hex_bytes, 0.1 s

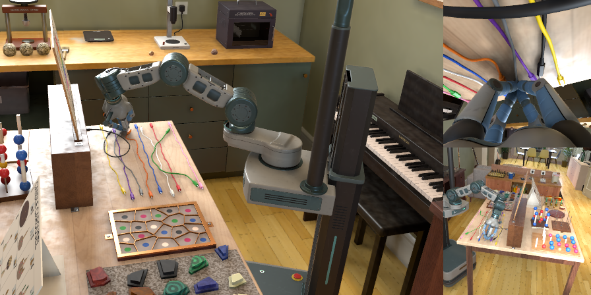R -329 898 1903, 12 87 47, -54 -34 77, 1, tips 0 -11 158, 13 0 159, 0 9 157, -9 0 158. Base. Camera 925, 3 45 89, 100 -7 0

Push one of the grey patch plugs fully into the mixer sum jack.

7F580C7E5800800800FFF8008207E67D98007D98007DF7D98278007D9800800800
